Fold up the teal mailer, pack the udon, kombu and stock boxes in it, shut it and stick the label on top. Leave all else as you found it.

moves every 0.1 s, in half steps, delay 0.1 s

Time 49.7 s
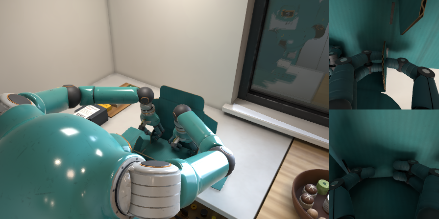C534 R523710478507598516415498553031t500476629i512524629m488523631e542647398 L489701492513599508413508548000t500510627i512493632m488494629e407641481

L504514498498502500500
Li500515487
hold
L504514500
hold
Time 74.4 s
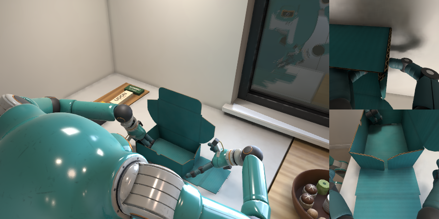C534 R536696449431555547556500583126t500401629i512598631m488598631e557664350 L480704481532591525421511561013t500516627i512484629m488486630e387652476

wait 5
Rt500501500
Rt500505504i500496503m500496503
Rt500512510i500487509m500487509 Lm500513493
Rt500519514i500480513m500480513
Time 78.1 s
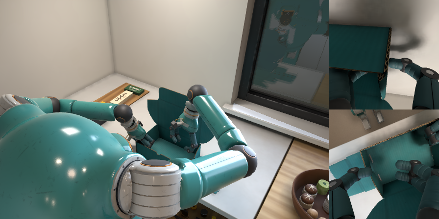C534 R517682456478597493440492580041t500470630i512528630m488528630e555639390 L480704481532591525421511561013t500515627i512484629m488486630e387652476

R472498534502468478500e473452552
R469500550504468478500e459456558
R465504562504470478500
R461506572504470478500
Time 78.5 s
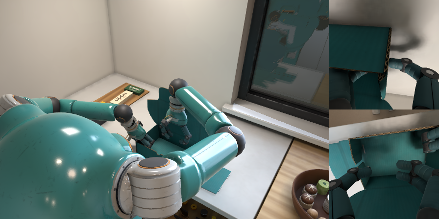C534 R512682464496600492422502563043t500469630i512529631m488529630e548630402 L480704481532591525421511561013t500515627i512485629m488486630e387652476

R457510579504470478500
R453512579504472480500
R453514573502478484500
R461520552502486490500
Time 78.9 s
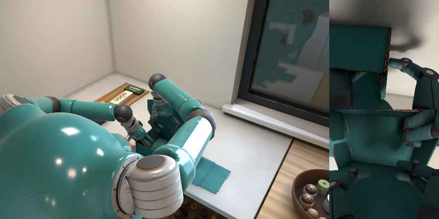C534 R503684480514599495412515545043t500469630i512529631m488529630e529625416 L480704481532591525421511561013t500515627i512485629m488486630e387652476

R470526534502492496500
R486524516
R496518506
R500510502502500500500
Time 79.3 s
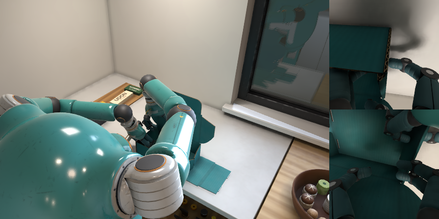C534 R496689488519598497410519538043t500469630i512529631m488529630e514625421 L480704481532591525421511561012t500515627i512485629m488486630e387652476

hold
hold
R500506500
R500510498
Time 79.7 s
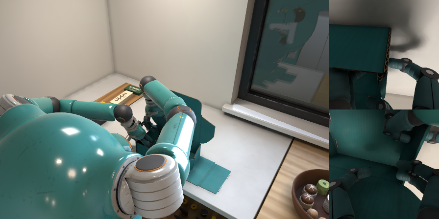C534 R496689488519598498410519538043t500469630i512529631m488529630e514625421 L480704481532591525421511561012t500515627i512485629m488487630e387652476

R500512498
R502512500
R502514500
R504518500
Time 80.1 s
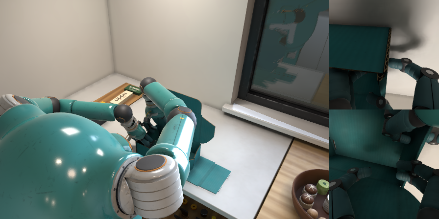C534 R496691488519598498409518538043t500469630i512529630m488529630e514626420 L480704482532591525421511561012t500515627i512485629m488487630e387652476

R504520498
R504524498m500501501 Lt500491498i500507498m500515491
R504526498i500501502
R506528498m500502502
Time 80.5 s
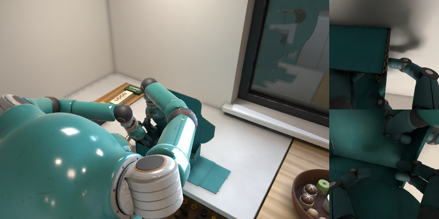C534 R496691488517599499409516538042t500469630i512528629m488528629e515627420 L480704482532591525421511561009t500514627i512487628m488489629e387652476

R506530498i500503503
R506530496m500503503
Ri500504504m500504503 Lt500490497i500505498m500513492
Lt500489496
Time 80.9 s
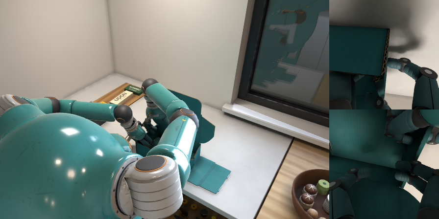C534 R496692488515599500409514538041t500469630i512527629m488527629e516628420 L479705482532591525421511560005t500513627i512490628m488491629e387652476

R506528498m500505504
Ri500504504
Ri500504504 Li500505498
Rm500505503
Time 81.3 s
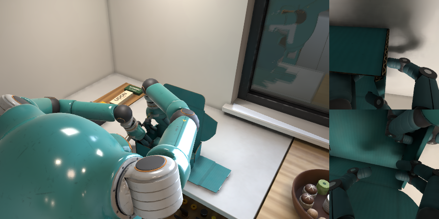C534 R496692488515599500409514538042t500469630i512528631m488528630e516628420 L479705482532591525421511560005t500512628i512490628m488491629e387652476

hold
hold
R506530496
Ri500503502
R506532496
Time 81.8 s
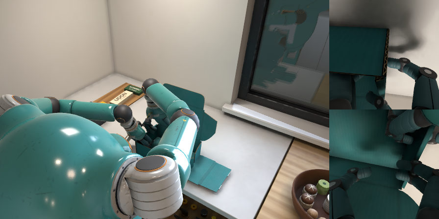C534 R496692488515599500409514538043t500469630i512529631m488529631e517628420 L479705482532591525421511560005t500513628i512490629m488491629e387652476

Rm500505503
hold
R506532496i500502502
hold
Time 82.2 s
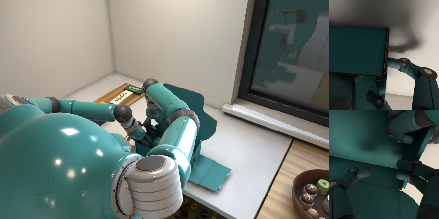C534 R496692488515599500409513538043t500469630i512530631m488529631e517628419 L479705482532591525421511560005t500513628i512490629m488491629e387652476

hold
R510540494490502484500m500504502
R514544492488504480500i500501501
R514546490
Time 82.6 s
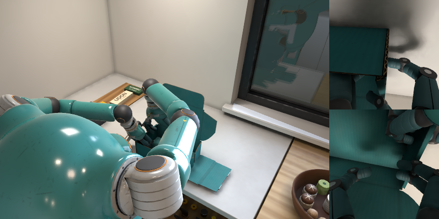C534 R496692488516599500409515538043t500469630i512530631m488529631e516628420 L479705482531591525421511560005t500512628i512490629m488491630e387652476

hold
hold
Rm500505504 L502502504500500500500
R512546494i500501503
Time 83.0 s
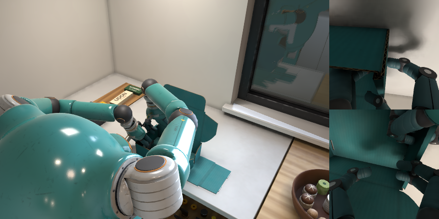C534 R497692487517599499409516538043t500469630i512529630m488529630e515628420 L479705482532591525421511560005t500512628i512490629m488491630e387652476

R512546494490504484500
Ri500501504
hold
L502502504500500500500t500491496i500506496m500514489
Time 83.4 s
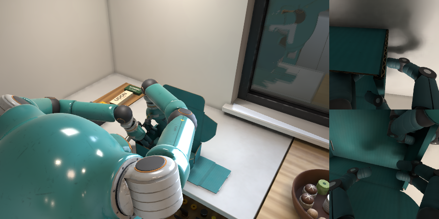C534 R497692488517598498409517538043t500469630i512529630m488529630e515628420 L479705482531592526421510560005t500512627i512489630m488490631e387652476

Rm500504504
hold
Ri500500503m500504504
hold
R512532492i500500503 Lt500495498i500503498m500508495
R516504490 Lt500499500i500501500m500501500
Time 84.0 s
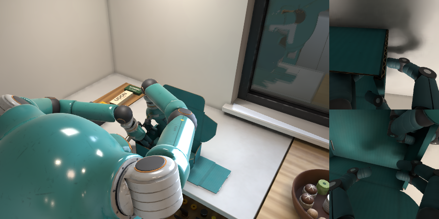C534 R497692488517598499409517538043t500469630i512529631m488529631e515628420 L479705482531591526421509560005t500512627i512489630m488490631e387652476

R520486484t500502499i500499500m500499500 Lt500501500i500499500m500499500
R526482476496504490500t500506498i500494497m500493497 Lt500503500i500497500m500498500
R534482464500504498500t500510497i500491495m500489495 L500498500t500504501i500496500m500497500
R553490441500508506500t500513495i500488495m500487495 L502490494498500498500t500508502i500493500m500491499
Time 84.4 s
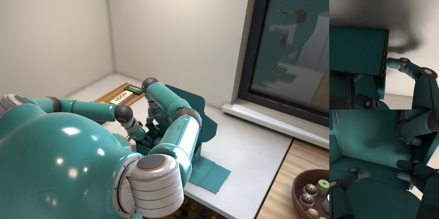C534 R501689485522598496411522540041t500471629i512529632m488530632e520627419 L479705483531591526421510560008t500513628i512488630m488488631e387652476

R571494425502510512500t500498501i500501500m500501500 L502478492496500498500t500513501i500487500m500485499
R581498415502512514500i500504502m500504502 L500464494494500502500m500488500
R581498411502514516500e611514409 L498458494492500508500m500493500
R581498409504514516500e601508401 L498454496486500514500
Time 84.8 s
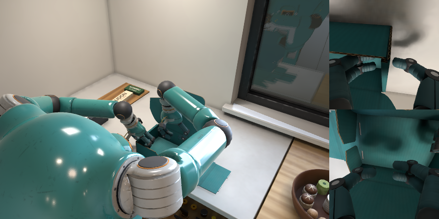C534 R515687470515599497412514546031t500476628i512524630m488524630e543630406 L480699481532592524421512560032t500525629i512477630m488476631e387649477

R581500411504512516500m500501500 L500454498482498518500t500501501
R583502413502510516500 L500456498480498520500
R585510417504510516500 L500464498482500518500
R587520421506508516500 L500474498486500512500
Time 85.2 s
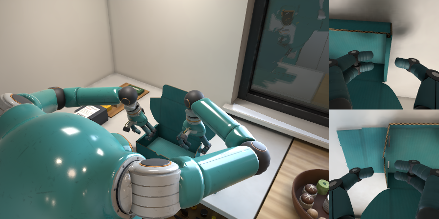C534 R530685453504600501416503554036t500473629i512526630m488526631e563632383 L479690481522596515420509559037t500528629i512474630m488474631e394642481

R583534429506504514500 L506490496490500508500t500498500m500501500
R577544441504500512500 L518506496494500508500t500494498i500503499m500504499
R563556455504500508500 L536522492496500510500t500498499i500501500m500501499
R544566469502500506500 L558534487494498512500t500495498i500504499m500504498
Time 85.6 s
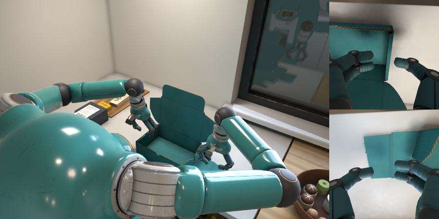C534 R548690437494600506418492557036t500473629i512526630m488526631e572633360 L480685480514599506419508558036t500527630i512474630m488474631e400640482

R526568482 L572542483492498514500t500500501i500502501m500501501
R514558490 L570550483492500514500t500499500i500502500m500502500
R506540494 L554558485494500510500t500502501i500500501m500499501
R502522498 L534566492498500506500
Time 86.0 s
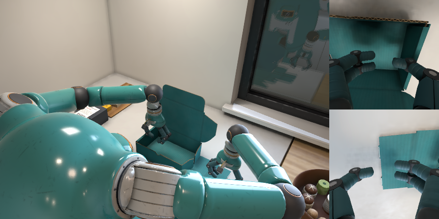C534 R557704431490599507419488557036t500473629i512526630m488526631e572637353 L494693477503600501418502557029t500523629i512477630m488477630e418641478

L516566496
R498504500 L504558498500500500500
L500544498
L500530500
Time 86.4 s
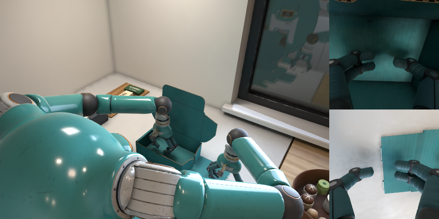C534 R558707431491599507419488557036t500473629i512526630m488526631e571638353 L499705475500600500418500557031t500524629i512477631m488477630e425646473

L500520500
L498518500
L498518500
Lm500499502
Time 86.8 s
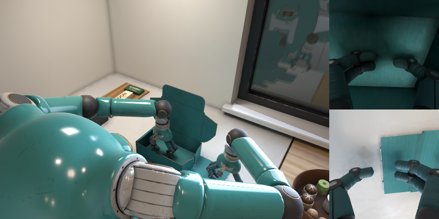C534 R557707431491599507419489557036t500473629i512526630m488526631e571638353 L499710475501600500418501557030t500525629i512477629m488477629e425647472

Lt500499501
Lt500499502i500498503
Lm500498503
R502500502
Lt500499502m500498503
R504500502 Li500497503
Lt500499502m500497503
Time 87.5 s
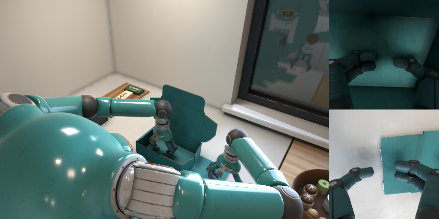C534 R557707431491599507419489557036t500473629i512526630m488526631e571639353 L499710475501600500418501557030t500525629i512478630m488478630e425647472

Li500497503
Lt500499502m500497503
Li500497504m500497504
Li500496504
R500502506502502502500
R498506510504502504500 Lt500499502m500496503
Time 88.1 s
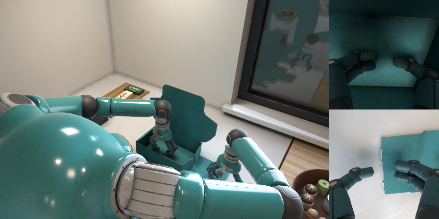C534 R557707431491599507419488557036t500473629i512526630m488526631e571639353 L499709475501600500418501557030t500524630i512477630m488477630e425647472

R494510510504502506500
R494510510504500508500
R496510510 Lm500496503
R498508508502500502500 Li500496503
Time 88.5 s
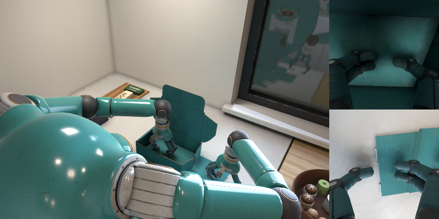C534 R556709433486599510420483557036t500473629i512526630m488526631e571640353 L499709475501600500418501557030t500524630i512477631m488477631e425647472

Li500495503
Lm500496503
hold
R502502500 Lt500500501m500496503
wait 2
Lm500495503
Rt500499501 Lt500501501
Li500495503
hold
R502504500
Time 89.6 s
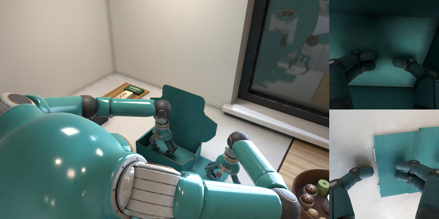C534 R556710433486598511420482557036t500473629i512526630m488526631e570641353 L499709475501600500418501557030t500524630i512477630m488477630e425647472

hold
hold
R500504502t500499501 Li500494503
hold
Lt500501501
hold
R500506502 Li500494504m500494504
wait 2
R494506506500502502500t500498502 Lt500502502
R486506510
R482508514
